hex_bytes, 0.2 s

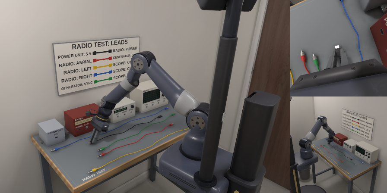R -260 721 1118, -35 89 -28, -64 -1 77, 15. Base. Camera 744, 1 37 93, 100 -4 0

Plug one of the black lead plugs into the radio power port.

8568107737567F795FF0D800800800
